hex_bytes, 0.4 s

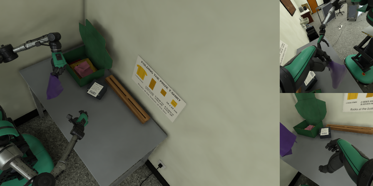R -158 1365 667, -53 72 44, 67 4 74, 70, tips 15 4 124, 21 89 126, 4 89 125, -13 90 121, -27 88 110. L -306 1173 857, -24 95 -17, -60 -1 80, 0, tips 14 -52 120, 27 -52 125, 3 -56 125, -12 -49 122, -27 -50 109. Base. Camera 1534, 16 82 54, 98 -19 0

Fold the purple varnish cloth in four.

8197B585782784E7964478008008008008008008008008008008008008008008008528007F071A7B5B22FFF800800800800800800800800800800800800800800800800800800
